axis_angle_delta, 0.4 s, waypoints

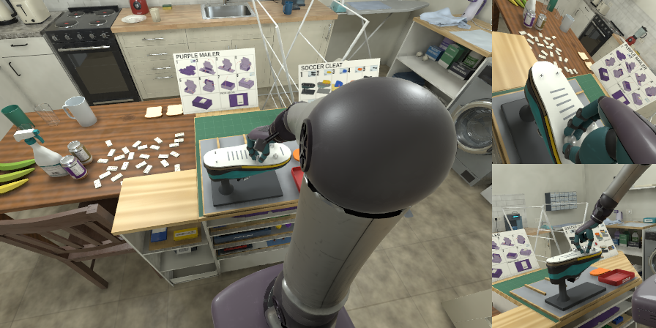R 461 -59 230, -1 -1 -100, 92 40 -1, 9, tips 15 35 124, 24 58 125, 6 60 125, -10 43 56, -22 42 51. Base. Camera 15 130 754, 62 -21 -76, -31 -95 0

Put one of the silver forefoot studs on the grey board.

position: 0.2 -0.1 0.0; rotation: 0.01 0.00 1.00 55.6; gripper: 0.0; thumb: -0.1 1.1 -0.3; index: -0.1 -0.5 -0.2; middle: 0.0 -0.7 -0.3; ring: 0.0 -0.1 0.0; little: 0.1 0.0 0.0
base: 0.0 -0.1 0.0
